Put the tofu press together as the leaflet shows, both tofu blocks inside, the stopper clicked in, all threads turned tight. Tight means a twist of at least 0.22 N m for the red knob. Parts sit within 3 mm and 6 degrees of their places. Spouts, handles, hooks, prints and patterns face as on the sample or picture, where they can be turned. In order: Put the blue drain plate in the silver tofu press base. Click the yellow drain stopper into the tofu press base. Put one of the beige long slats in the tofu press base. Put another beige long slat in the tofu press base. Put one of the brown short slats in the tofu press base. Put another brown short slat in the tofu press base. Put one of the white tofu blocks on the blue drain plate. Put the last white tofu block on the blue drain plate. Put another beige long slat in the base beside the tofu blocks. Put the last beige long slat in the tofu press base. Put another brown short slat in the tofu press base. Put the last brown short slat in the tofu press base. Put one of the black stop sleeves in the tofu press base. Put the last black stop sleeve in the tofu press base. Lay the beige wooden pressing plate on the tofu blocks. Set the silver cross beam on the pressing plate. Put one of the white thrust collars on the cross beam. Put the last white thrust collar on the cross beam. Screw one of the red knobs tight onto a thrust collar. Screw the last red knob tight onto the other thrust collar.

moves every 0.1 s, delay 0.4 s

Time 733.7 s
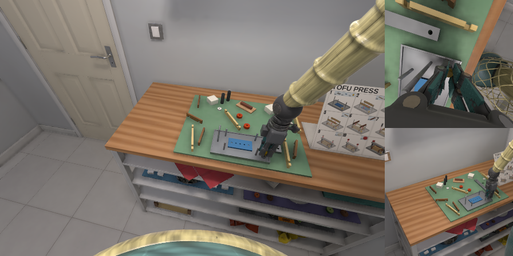C545 R577646360499600499476499403011e588479309

R499504500
hold
hold
hold
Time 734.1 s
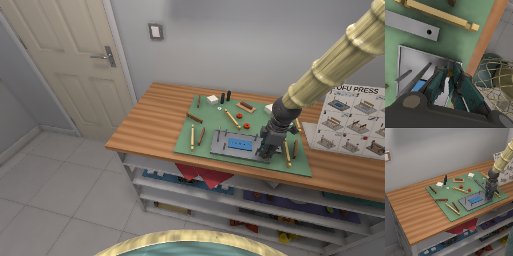C545 R577648360499600499476499403011e588481310

R500505500
R500508500
R500510500
R500513501
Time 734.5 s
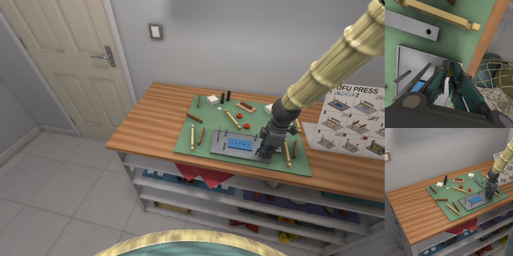C545 R577648360500600499476499403011e587481311

R499515501
R499517501
R500518501
R500517501500501501500
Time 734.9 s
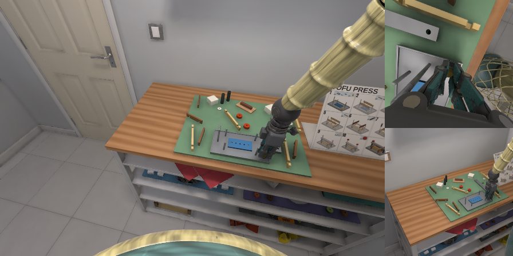C544 R577649360500600499476499403011e587481312

R500513500
R500508500
R499503500
R499499500
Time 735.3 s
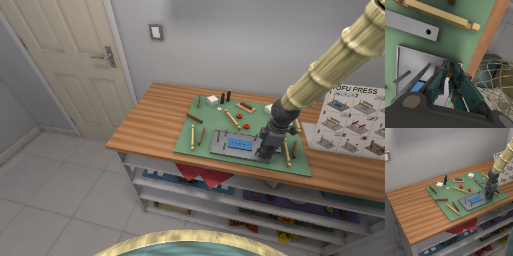C544 R577649361500600500476499403011e588482313

R499498501
hold
hold
hold
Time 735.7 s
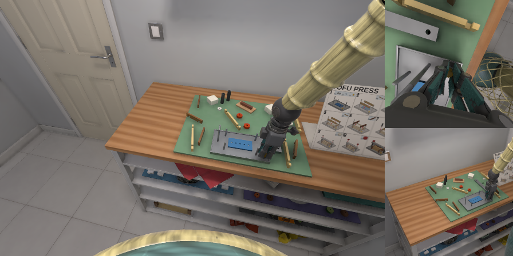C545 R577648360499600499475499403011e587481311

hold
R499498500501500500518
hold
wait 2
R500496500
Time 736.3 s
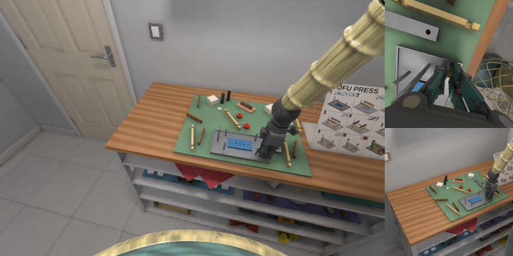C545 R577649360499600499475499403011e587481311

R500489500
R500478500
R499467500
R498458502500502500500
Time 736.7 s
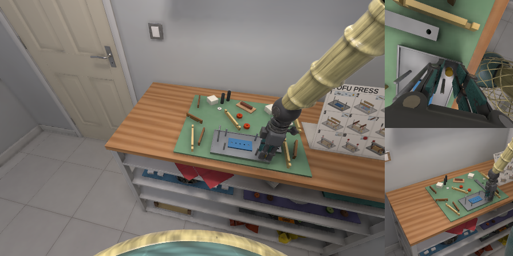C545 R577648360499600500475500403029e587481311

R497452505499506500500
R496456510499509500500
R494467516500510500500
R490484524500512500500
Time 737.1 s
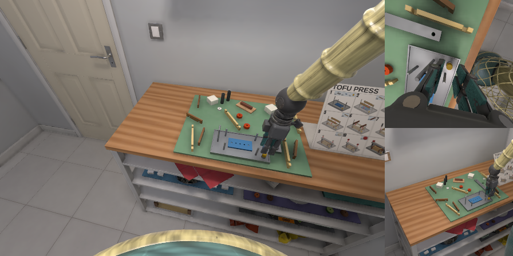C545 R577637360499600500475500403029e589475303

R486501534499515500500
R483513543499519500500
R481517550500524500500
R480517552501526500500
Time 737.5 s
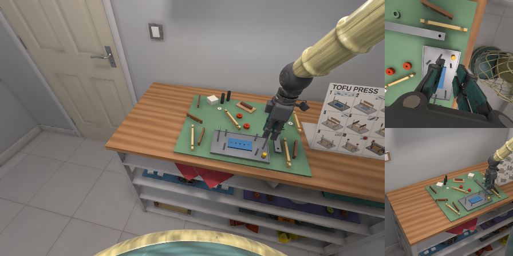C544 R575620366499600500462500407029e588468292

R479517552501526500500
R479518552501526500500
R480519553501524500500
R481519549501520500500
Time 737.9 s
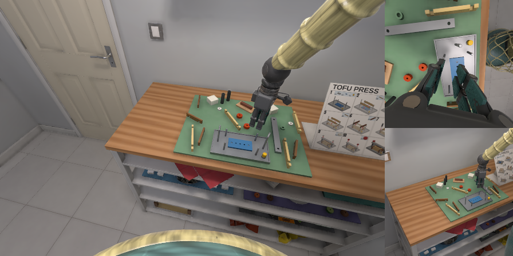C545 R568625385499600499435499424029e577474305

R484519542501516500500
R488519533501512500500
R491518524501507500500
R495516515501504500500
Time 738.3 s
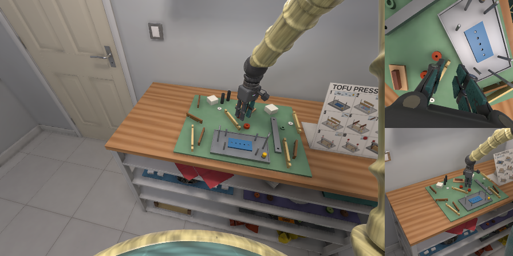C545 R560633408499600499412499452029e563486323

R498512507
R499507502
hold
hold
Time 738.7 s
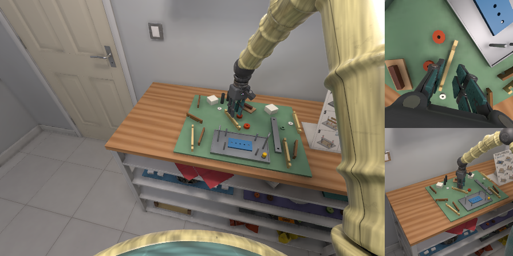C545 R555641421499600499406499466029e555499334

hold
hold
hold
R501500500
hold
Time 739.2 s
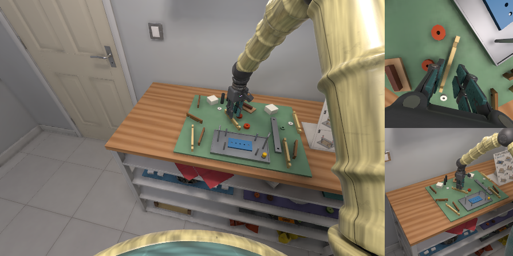C545 R554644422499600499406499467029e554502336

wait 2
R500505500
R500512500
R500516500
R499516500
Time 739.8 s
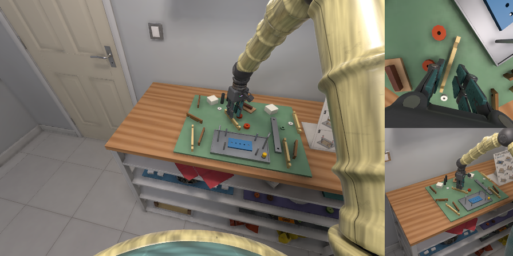C545 R555644422499600499406499467029e555502336

R499513500
R500508500
R500503500
hold
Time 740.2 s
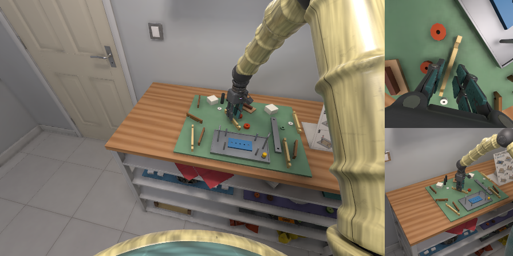C545 R555648422499600499406499467029e555504338

hold
hold
R500499500500501500471
hold
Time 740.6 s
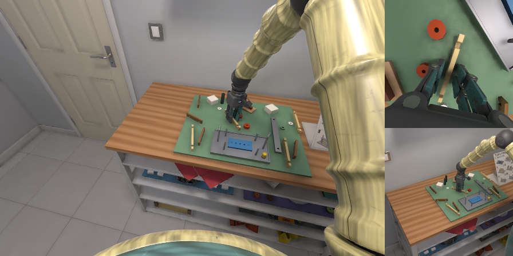C545 R555652422499600499406499467029e555507340

hold
hold
hold
R500493499
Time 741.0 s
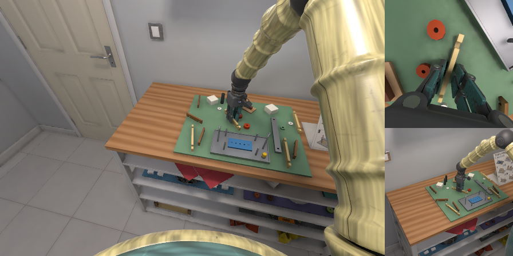C545 R555652422499600499405499468013e555507340

R500485498500499500500
R500476490500494500500
R501472480500488500500
R503473469500477500500
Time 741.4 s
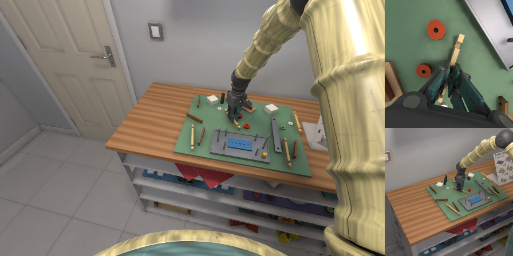C545 R555652422499600499405499468008e555507340

R504477462500468500500
R504483460499464500500e525473475
R503487461499464500500e525478476
R502489461499466500500e527481477
